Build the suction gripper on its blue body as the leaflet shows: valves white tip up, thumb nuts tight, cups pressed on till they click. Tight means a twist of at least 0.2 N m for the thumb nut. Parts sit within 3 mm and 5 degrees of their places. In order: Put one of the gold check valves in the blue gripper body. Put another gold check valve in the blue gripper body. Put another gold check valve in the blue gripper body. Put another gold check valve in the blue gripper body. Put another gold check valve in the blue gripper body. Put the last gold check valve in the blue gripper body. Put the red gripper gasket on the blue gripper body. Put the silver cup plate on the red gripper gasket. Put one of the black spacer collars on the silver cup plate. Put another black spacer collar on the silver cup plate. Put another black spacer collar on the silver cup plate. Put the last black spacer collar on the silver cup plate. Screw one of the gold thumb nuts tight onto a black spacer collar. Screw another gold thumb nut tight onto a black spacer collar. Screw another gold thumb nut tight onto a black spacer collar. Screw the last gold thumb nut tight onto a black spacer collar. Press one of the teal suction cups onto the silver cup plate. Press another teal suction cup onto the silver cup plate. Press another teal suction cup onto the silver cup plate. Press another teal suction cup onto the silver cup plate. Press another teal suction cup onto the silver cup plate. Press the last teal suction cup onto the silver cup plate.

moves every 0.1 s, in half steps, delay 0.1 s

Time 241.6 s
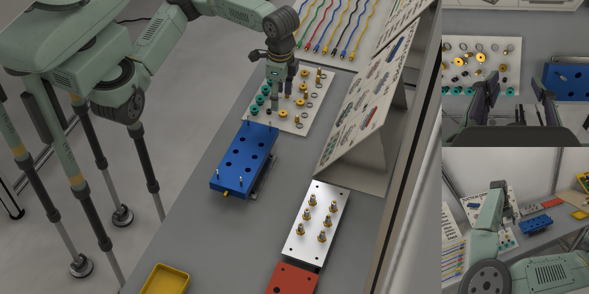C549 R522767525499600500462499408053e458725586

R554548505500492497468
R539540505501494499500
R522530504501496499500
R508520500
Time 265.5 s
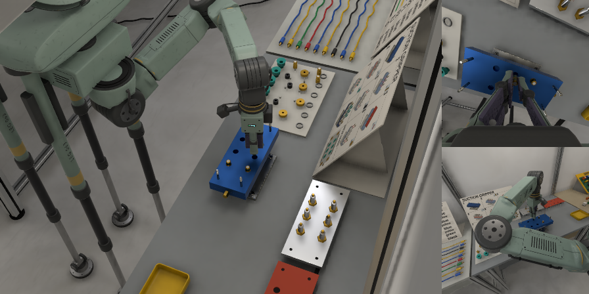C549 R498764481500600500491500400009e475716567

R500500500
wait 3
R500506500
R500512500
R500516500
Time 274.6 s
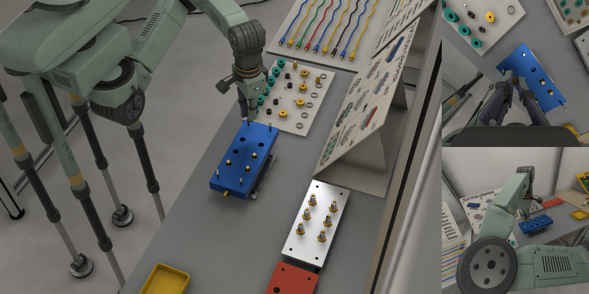C549 R494756497500600501543500410008e462713578

R463528447
R472530461
R485526478
R495520491
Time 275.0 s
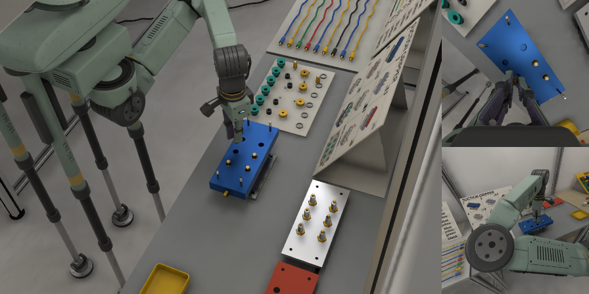C549 R487762487500600501543501410008e466712574

R499510499
R499504499
R500502500
hold
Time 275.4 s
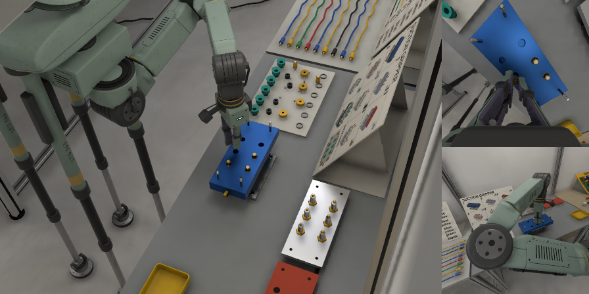C549 R486764486500600500543500410008e467713574

hold
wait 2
R501506499
R500512497
R500514497
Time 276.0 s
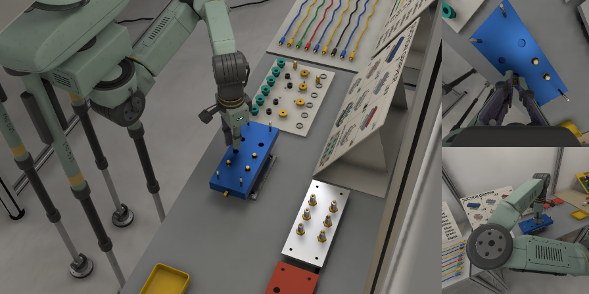C549 R486765486500600500543500410008e467714574

R500514500
R500516500
R500516500
R500514500
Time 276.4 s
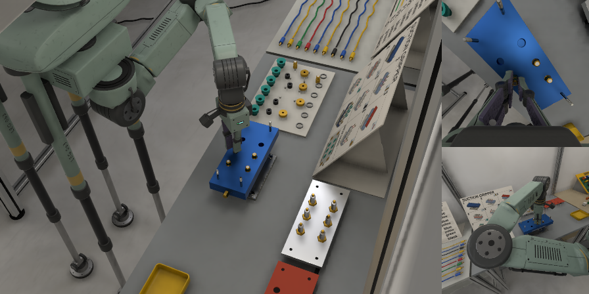C549 R486768486500600500543500410008e468715574

R500512500
R500508500
hold
hold
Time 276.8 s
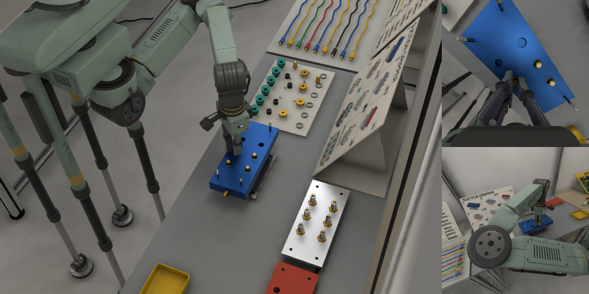C549 R486771486500600500543500410008e468716574

hold
R500500500500500500514
R500500500500500500512
hold
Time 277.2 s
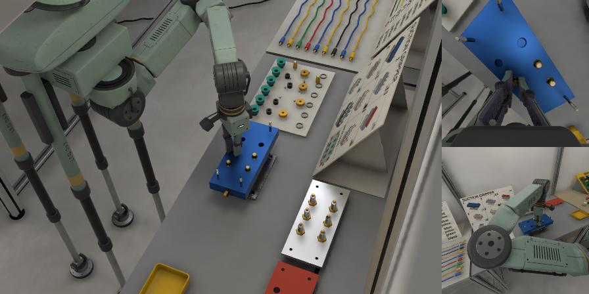C549 R486771486500600500543500410015e468716574

hold
hold
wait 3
R500484500
R503466503
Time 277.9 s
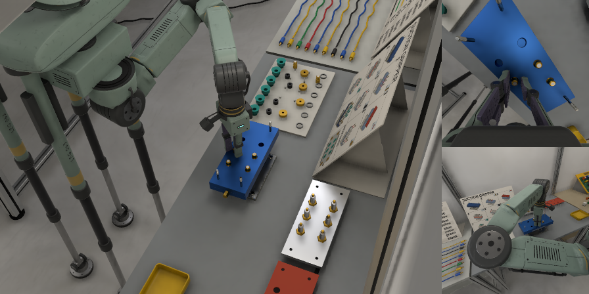C549 R486770486500600500543500410021e468715574

R517452522
R534450543
R551460565e468504530
R562476576
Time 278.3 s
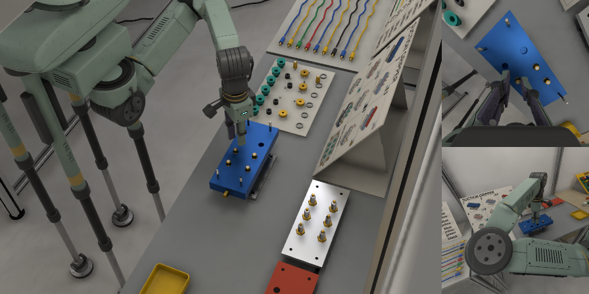C549 R491760492500600500543500410021e463715578

R568488587
R567498585
R568508587501500499500
R568516587e479518522
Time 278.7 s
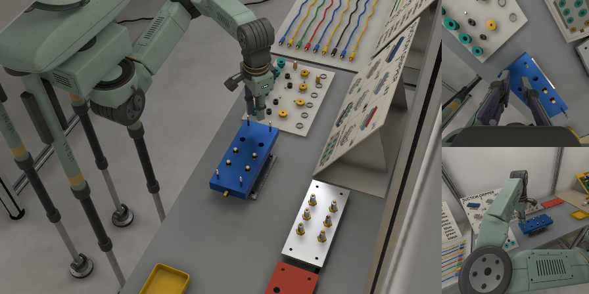C549 R506758511499600499543500410021e458721585

R567522585e472492514
R567526585e478494512
R568528584e492514510
R568530584e503522506
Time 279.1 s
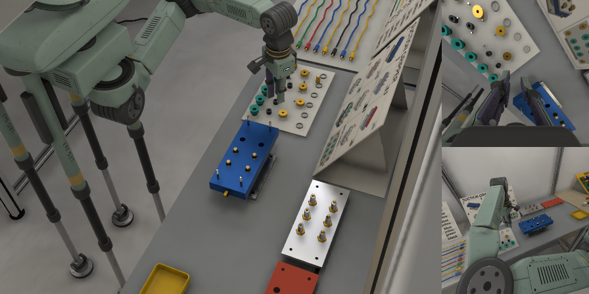C549 R520763529499600500543500410021e454722588

R567530582
R567528582
R566528581
R567530582
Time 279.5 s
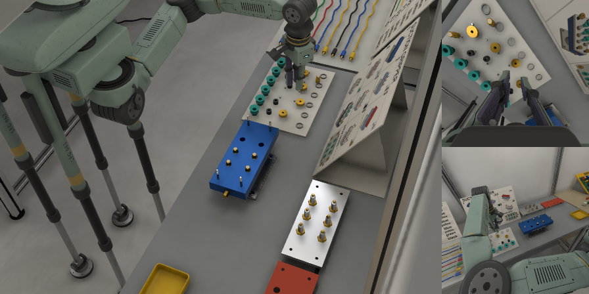C549 R535769547499600499543500410021e457727587

R560528575
R556524568
R544522554
R534522540
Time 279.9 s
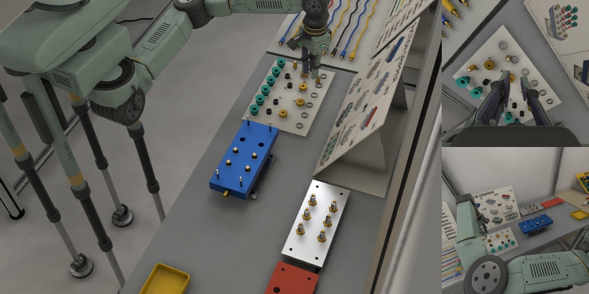C549 R547774563499600499543500410021e462731585

R520522522
R511520509
R504512502
hold
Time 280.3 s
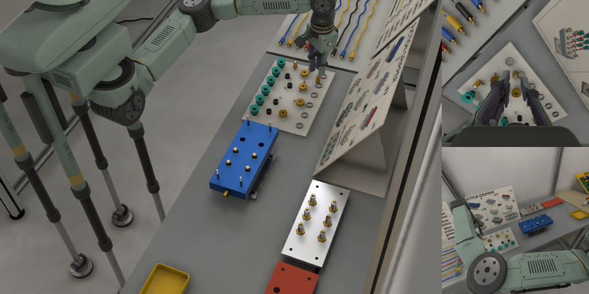C549 R551779567500600500543500410021e464733584

R500500500
hold
hold
R500514500
R499526499
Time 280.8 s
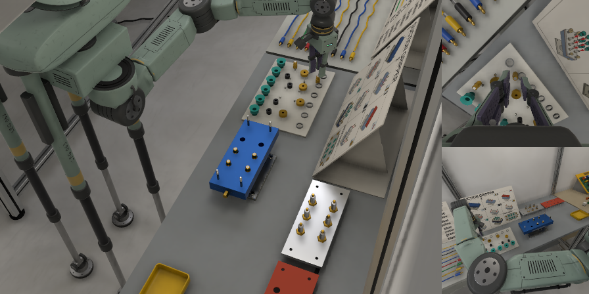C549 R551779567500600500543500410021e463733585

R499530499
R500522500
R500512500
hold
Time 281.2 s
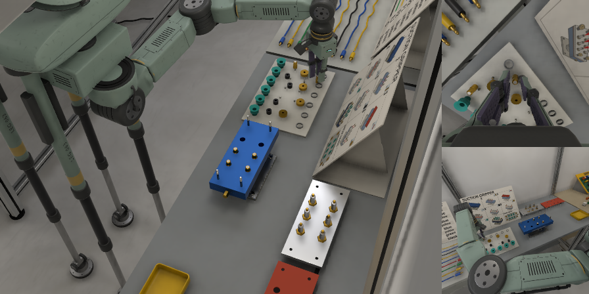C549 R551784567500600500543500410021e463735585

hold
R500500500500500500479
hold
hold
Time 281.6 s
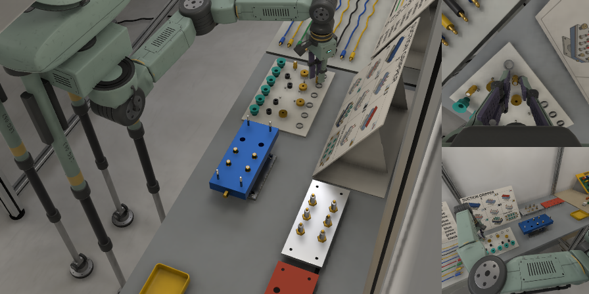C549 R551785567500600500543500410014e463735585

hold
hold
hold
hold
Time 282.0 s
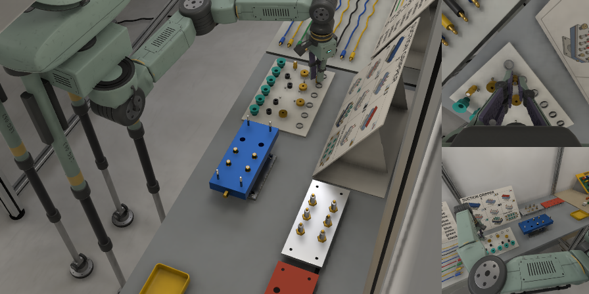C549 R551785567500600500543500410009e463735585

hold
hold
hold
R500484500
R500466497
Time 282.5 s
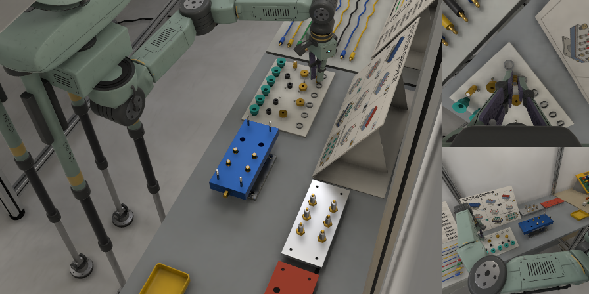C549 R551784567500600500543500410009e463735585

R493448487
R483444472
R466448448
R454462426
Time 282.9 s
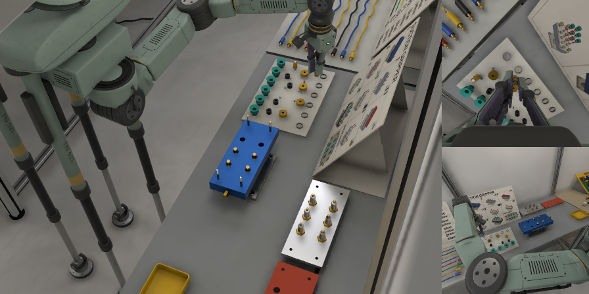C549 R547772561501600500543500410009e461729585

R447470416
R446470414
R447470416
R447468413
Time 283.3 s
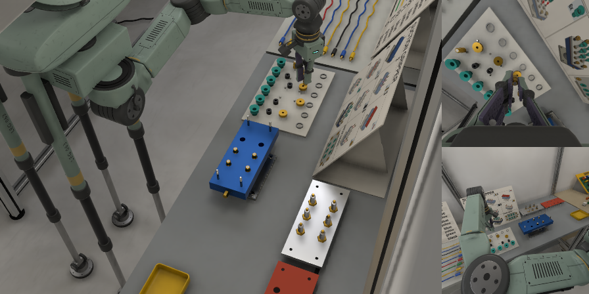C549 R536766543501600501543500410009e458724586

R447468413
R446468414
R444468413
R447470413
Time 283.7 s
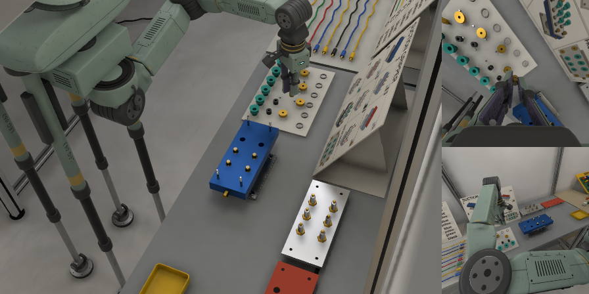C549 R524759524501600501543500410009e459719583

R447474413e512470478
R445480410e514468474
R445488410e518474472
R447496413e521478470
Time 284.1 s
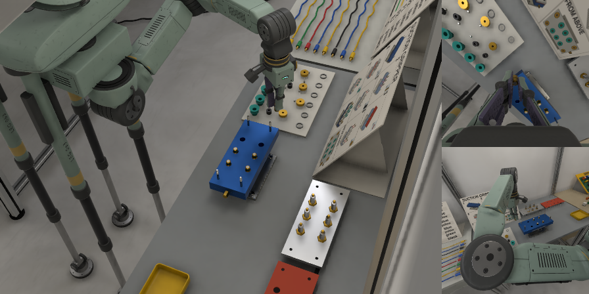C549 R512754505501600501543501410009e462713578

R453508421
R462520437
R476534459
R490542480
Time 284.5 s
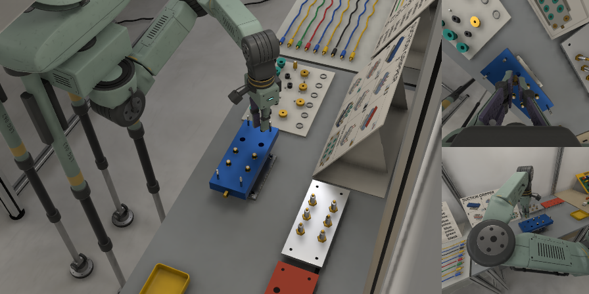C549 R504759492500600501543501410009e466711573

R496534493
R499522499
R500510500
hold
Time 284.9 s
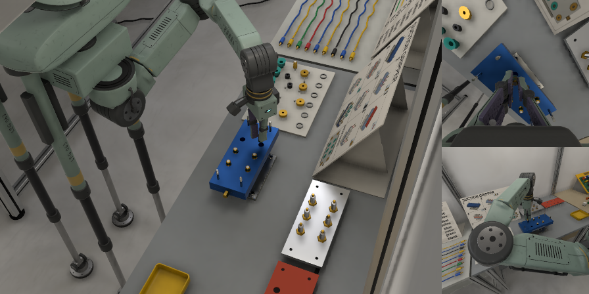C549 R503764491500600500543500410009e467713573

R500502500
hold
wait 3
R501506501
R501512501
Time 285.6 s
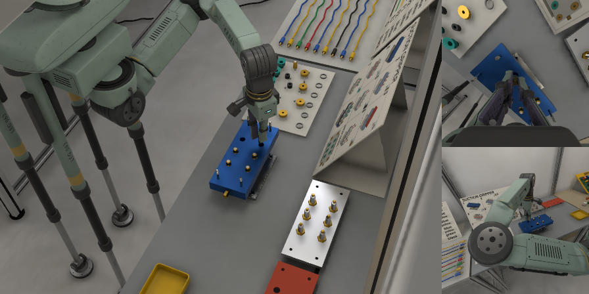C549 R503765491500600500543500410009e467714573

R500514500
R500514500
R500516500
R500516500
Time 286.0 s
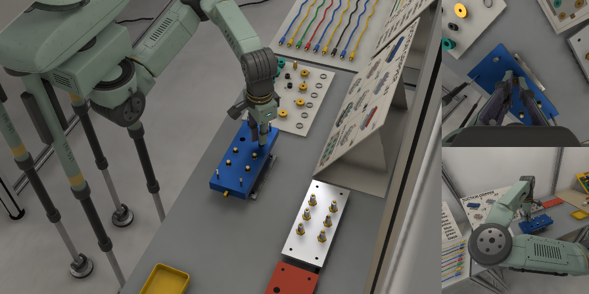C549 R503768491500600500543500410009e468715574

R500514500
R500514500
hold
hold
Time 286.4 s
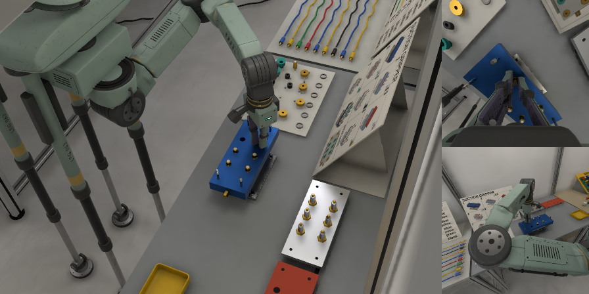C549 R503771491500600500543500410009e468716574

R500500500
hold
R500500500500500500514
R500500500500500500512
hold
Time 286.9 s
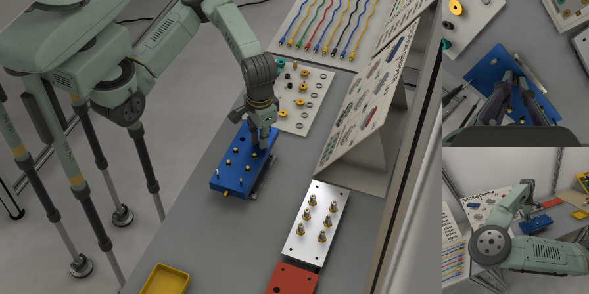C549 R503771491500600500543500410017e468716574

hold
hold
hold
R500484500
R500464503
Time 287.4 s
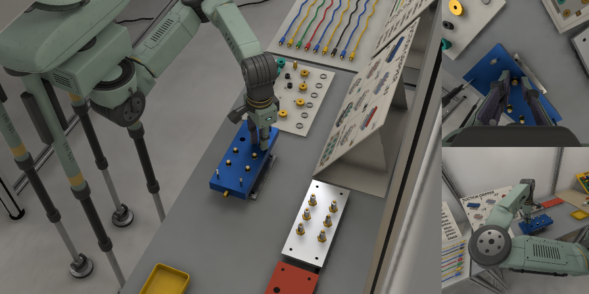C549 R503769491500600500543500410021e468716574

R505444514500494500500
R511438533500486500500
R521458565500480500500e469502528
R531484591500476500500e460516542
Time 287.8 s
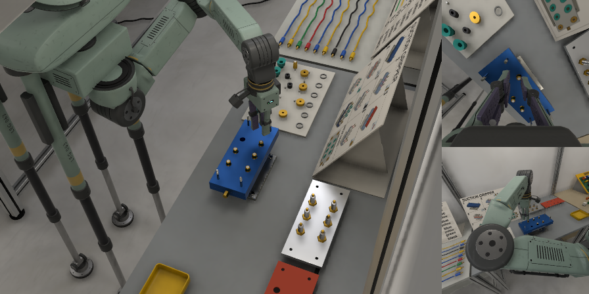C549 R506758498500600500550500414021e463713577

R535502603500472500500
R534510605501472501500
R534516605501472501500
R534522602500474500500
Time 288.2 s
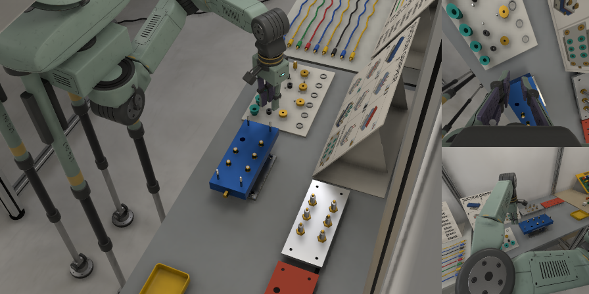C549 R513760521499600500567500426021e454718586

R535526603501474499500
R534524599501474499500
R534524599501472499500
R535526601501472499500e475510514
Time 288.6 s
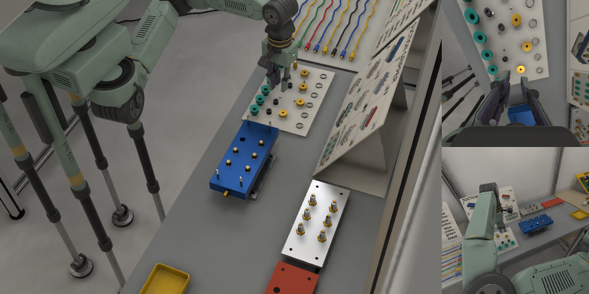C549 R521765543500600499581500441021e447722592

R534526602501474499500
R534524602501474499500
R534524599501474499500
R534524596501474501500
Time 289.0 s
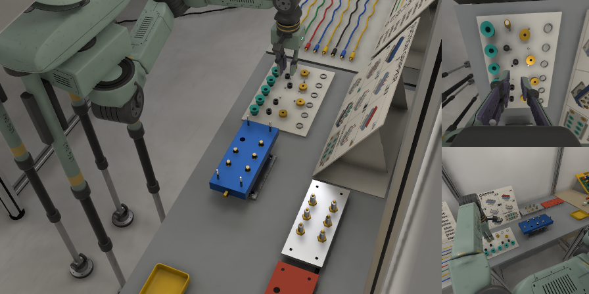C549 R528770565500600499591500458021e444725594

R531522591503476500500
R528522580501478499500
R521520565501484499500
R516518547501492499500
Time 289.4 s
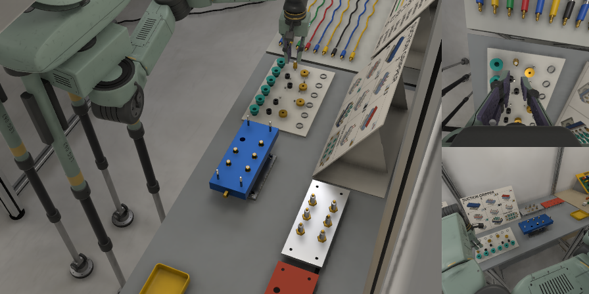C549 R534775582499600499596500473021e445728594

R512520527501496499500
R507518510
R504512502
hold
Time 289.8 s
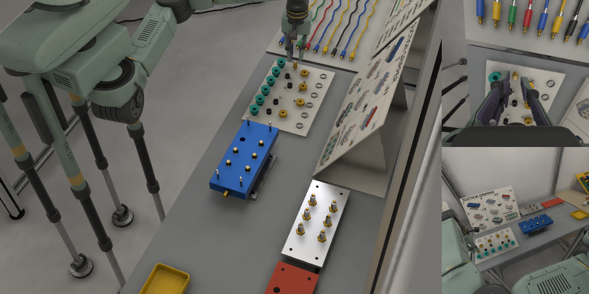C549 R535779586500600500597500475021e446730594

R500500500
hold
hold
R499514499
R499526499
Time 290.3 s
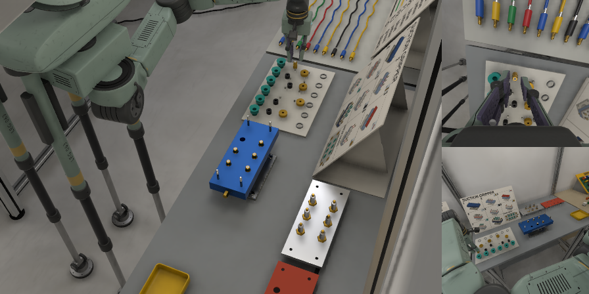C549 R535780586500600500597500475021e446731594

R499528499
R499522499
R500512500
hold
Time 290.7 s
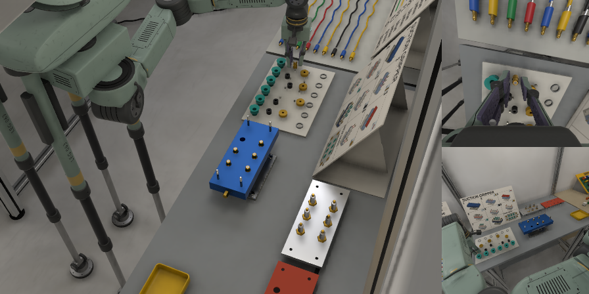C549 R535785586500600500597500475021e446733595

hold
R500500500500500500479
hold
hold
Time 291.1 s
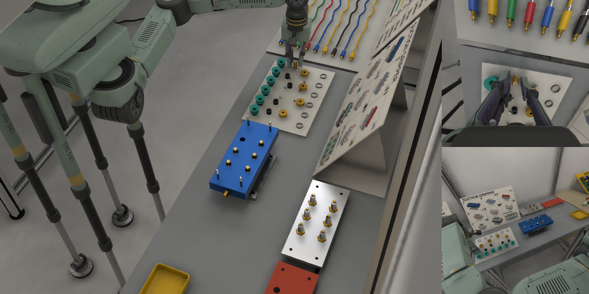C549 R535785586500600500597500475014e446733595

hold
hold
hold
hold
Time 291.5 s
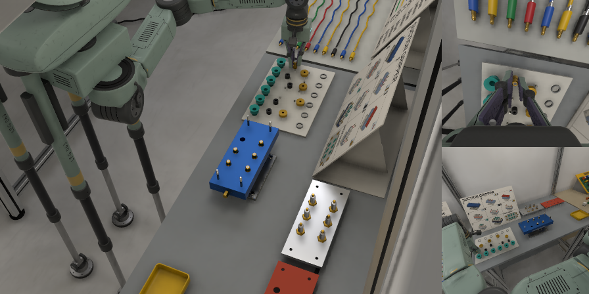C549 R535785586500600500597500475010e446733595

hold
R500482500
R499464496
R491448481
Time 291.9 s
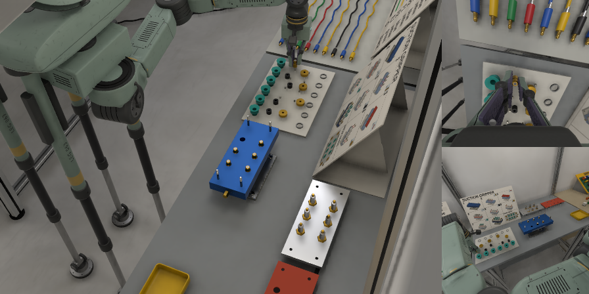C549 R535781586500600500597500475009e446731595

R480444461
R467450435
R457464412
R452470403
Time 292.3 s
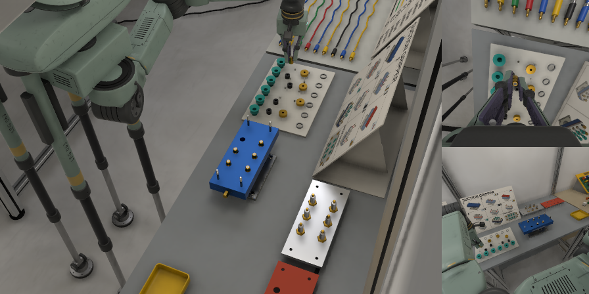C549 R529770573501600501597499475009e442725594

R452470403
R452470403
R452472403
R452472403
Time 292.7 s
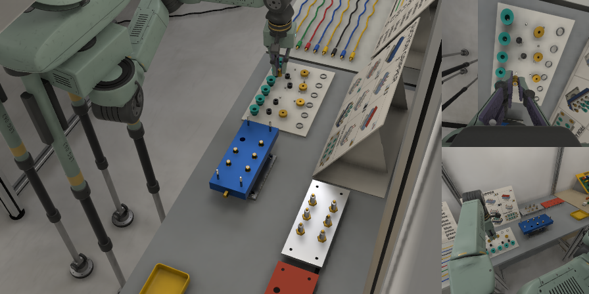C549 R518764552501600501597500475009e440720594

R452472400
R453472402
R452472403e523484484
R452472400e533492483
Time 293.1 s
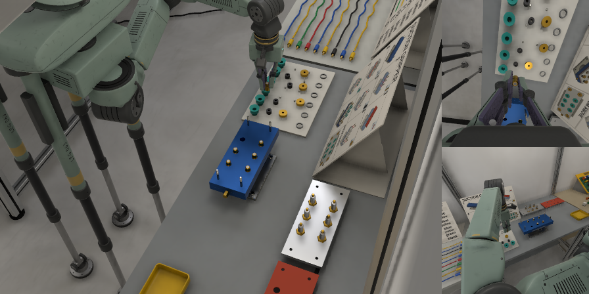C549 R507758530501600501597500475009e442714590

R453476402e536486478
R452484400e546494474
R451492399e557502470
R456506410e548496470
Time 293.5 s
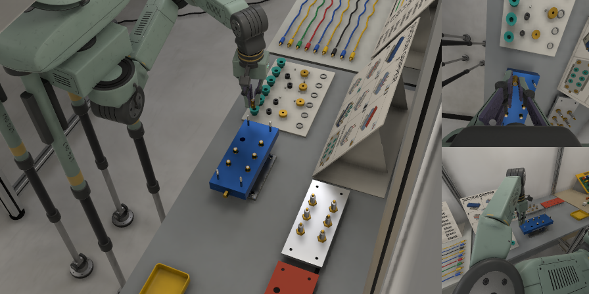C549 R497754509501600501597500475009e452712585

R464516425e548506472
R475532449e547532484
R488544473e533536494
R496538490e513524502
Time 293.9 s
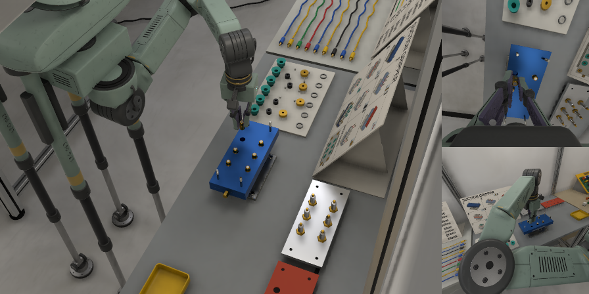C549 R491760497500600500597500475009e461716581

R499524499
R500512500
hold
R500502500
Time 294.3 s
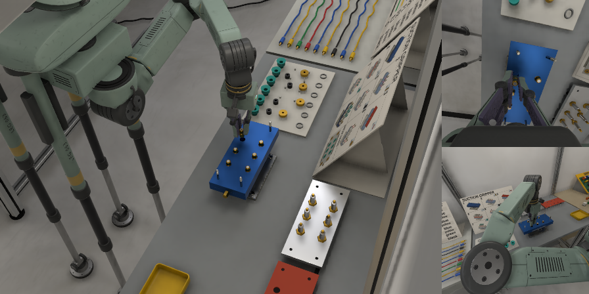C549 R491764497500600500597500475009e461718581

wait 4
R501506501
R501512501
R500516500
R500514500
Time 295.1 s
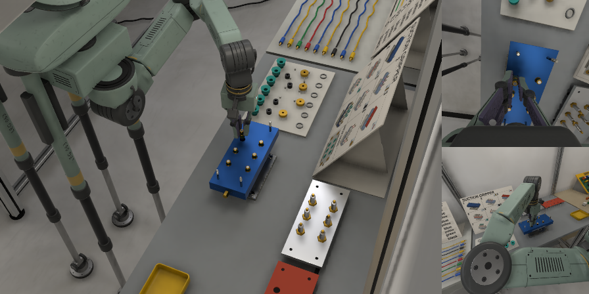C549 R491766497500600500597500475009e461719581

R500514500
R500516500
R500518500
R500514500
